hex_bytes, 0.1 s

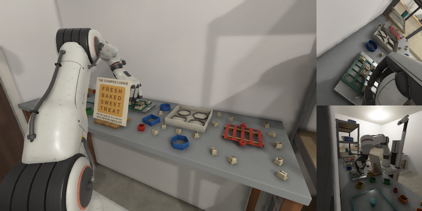R -166 340 839, -12 99 -4, 90 10 -43, 0, tips 24 50 155, 26 80 157, 9 64 89, -14 61 80, -31 59 72. Base. Camera 1189, -1 39 92, 100 2 0

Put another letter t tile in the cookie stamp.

800800800800800800FAA7FF7F280180080D801800800800800800800800800800800800800
